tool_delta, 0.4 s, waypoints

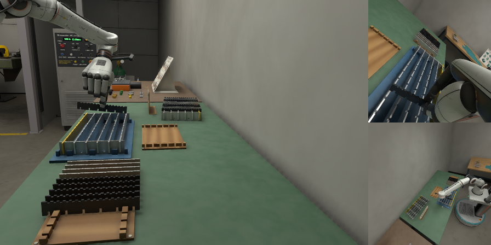R -327 232 1099, -9 99 -9, 8 -8 -99, 0, tips 21 56 176, 23 75 178, 9 64 89, -14 61 79, -31 59 72. Base. Camera 344, 1 26 96, 100 -2 0

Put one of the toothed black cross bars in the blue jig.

R494454508501499500500t503513495i502486495m500500500r499500500l501500500 B500500500
